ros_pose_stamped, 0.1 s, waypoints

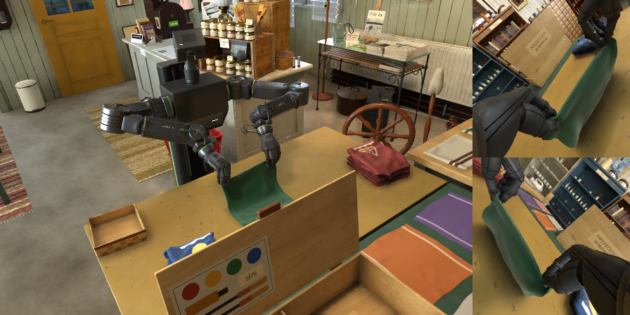R 528 -122 130, 21 0 -98, 92 33 20, 0, tips 13 35 104, 18 43 106, 4 43 105, -11 39 102, -23 39 92. L 529 79 130, 22 0 -98, -91 35 -20, 0, tips 11 -34 104, 18 -43 106, 3 -42 107, -10 -38 102, -23 -39 92. Base. Camera 1516 -608 888, -75 41 -52, 52 85 -8
right_pose: {position: {x: 0.5276, y: -0.1222, z: 0.1301}, orientation: {x: 0.573, y: 0.812, z: 0.063, w: 0.087}}
right_gripper: {position: 0.0000}
right_thumb: {thumb_x: 0.0126, thumb_y: 0.0353, thumb_z: 0.1044}
right_index: {index_x: 0.0184, index_y: 0.0434, index_z: 0.1058}
right_middle: {middle_x: 0.0037, middle_y: 0.0425, middle_z: 0.1054}
right_ring: {ring_x: -0.0108, ring_y: 0.0386, ring_z: 0.1024}
right_little: {little_x: -0.0233, little_y: 0.0395, little_z: 0.0920}
left_pose: {position: {x: 0.5293, y: 0.0790, z: 0.1300}, orientation: {x: -0.567, y: 0.816, z: -0.063, w: 0.089}}
left_gripper: {position: 0.0000}
left_thumb: {thumb_x: 0.0112, thumb_y: -0.0338, thumb_z: 0.1045}
left_index: {index_x: 0.0184, index_y: -0.0430, index_z: 0.1056}
left_middle: {middle_x: 0.0026, middle_y: -0.0420, middle_z: 0.1067}
left_ring: {ring_x: -0.0105, ring_y: -0.0383, ring_z: 0.1025}
left_little: {little_x: -0.0228, little_y: -0.0394, little_z: 0.0915}
base: {forward: 0.0000, left: 0.0000, turn_left: 0.000}

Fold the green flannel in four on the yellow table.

right_pose: {position: {x: 0.5046, y: -0.1230, z: 0.1114}, orientation: {x: 0.574, y: 0.811, z: 0.065, w: 0.093}}
right_thumb: {thumb_x: 0.0197, thumb_y: 0.0741, thumb_z: 0.0775}
right_index: {index_x: 0.0153, index_y: 0.0192, index_z: 0.0925}
right_middle: {middle_x: 0.0042, middle_y: 0.0305, middle_z: 0.0983}
right_ring: {ring_x: -0.0107, ring_y: 0.0393, ring_z: 0.1024}
right_little: {little_x: -0.0227, little_y: 0.0413, little_z: 0.0917}
left_pose: {position: {x: 0.5058, y: 0.0797, z: 0.1112}, orientation: {x: -0.566, y: 0.816, z: -0.066, w: 0.096}}
left_thumb: {thumb_x: 0.0191, thumb_y: -0.0736, thumb_z: 0.0777}
left_index: {index_x: 0.0152, index_y: -0.0204, index_z: 0.0930}
left_middle: {middle_x: 0.0048, middle_y: -0.0273, middle_z: 0.0978}
left_ring: {ring_x: -0.0105, ring_y: -0.0387, ring_z: 0.1024}
left_little: {little_x: -0.0227, little_y: -0.0394, little_z: 0.0916}
base: {forward: 0.0001, left: -0.0006, turn_left: 0.000}
